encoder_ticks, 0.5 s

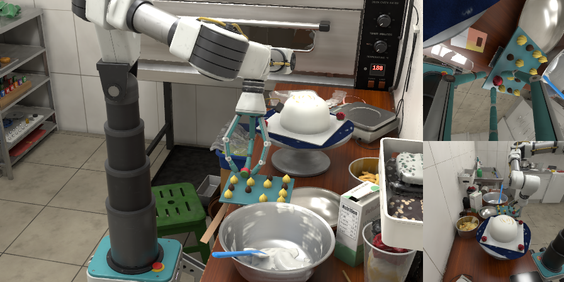R joints 81 37 -107 108 -108 94 -9, 389 -197 886, -4 -39 -92, -10 -91 39, 42, tips 0 -27 200, 24 14 200, -24 14 200. Torso joints 451. Base. Camera 475 -1476 1628, -12 88 -46, 99 13 -1
2973,2470,832,3277,814,3123,1946,42,0,-27,200,24,14,200,-24,14,200,451,0,0,2048

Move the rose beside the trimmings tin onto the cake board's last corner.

2970,2472,830,3277,810,3118,1945,36,0,-27,200,21,12,200,-20,12,200,451,0,0,2048
